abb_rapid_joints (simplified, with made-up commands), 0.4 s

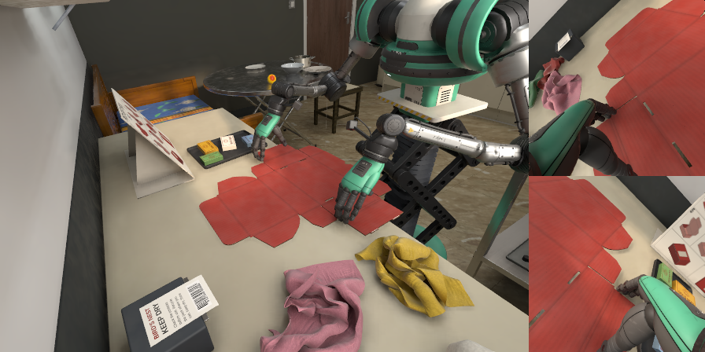R joints 24 26 -29 104 26 -80 16, 486 -139 825, -16 -5 -99, 94 30 -17, 96, tips 15 -12 123, 21 102 125, 4 105 126, -13 107 122, -28 104 102. L joints -7 35 -10 130 14 -87 44, 371 243 824, -16 -6 -99, -95 -28 17, 96, tips 15 12 123, 21 -105 124, 4 -106 125, -13 -106 122, -27 -101 104. Torso joints 288. Base. Camera 717 743 1298, -18 -82 -54, -96 26 -8
T_ROB_R: MoveAbsJ [24.3,26.4,-29.4,103.6,26.1,-80.4,15.5], v10, fine, tool0;
T_ROB_R: g_MoveTo 96.0;
T_ROB_R: Set_thumb [14.7,-12.3,123.0];
T_ROB_R: Set_index [21.0,102.0,125.4];
T_ROB_R: Set_middle [4.2,104.8,125.6];
T_ROB_R: Set_ring [-12.6,106.8,121.7];
T_ROB_R: Set_little [-28.2,104.5,102.2];
T_ROB_L: MoveAbsJ [-7.3,35.2,-9.9,129.8,13.8,-86.5,44.3], v10, fine, tool0;
T_ROB_L: g_MoveTo 96.0;
T_ROB_L: Set_thumb [15.3,12.4,123.0];
T_ROB_L: Set_index [20.6,-104.9,124.5];
T_ROB_L: Set_middle [4.0,-105.8,125.3];
T_ROB_L: Set_ring [-12.5,-106.2,122.0];
T_ROB_L: Set_little [-27.1,-101.0,104.0];
Set_torso [287.7];
Set_base [0.0,0.0,0.0];

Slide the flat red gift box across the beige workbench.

T_ROB_R: MoveAbsJ [23.9,26.1,-29.9,109.7,23.5,-82.9,19.1], v80, fine, tool0;
T_ROB_R: Set_thumb [15.5,-12.7,122.4];
T_ROB_R: Set_index [21.1,105.3,124.3];
T_ROB_R: Set_middle [3.8,108.2,125.5];
T_ROB_R: Set_ring [-12.5,106.3,121.8];
T_ROB_R: Set_little [-28.1,104.8,102.3];
T_ROB_L: MoveAbsJ [-4.5,37.5,-5.4,132.2,21.0,-89.8,39.9], v100, fine, tool0;
T_ROB_L: Set_thumb [15.5,12.1,122.9];
T_ROB_L: Set_index [21.6,-106.9,123.5];
T_ROB_L: Set_middle [4.1,-103.6,125.7];
T_ROB_L: Set_ring [-12.5,-106.4,122.0];
T_ROB_L: Set_little [-27.6,-104.2,101.9];
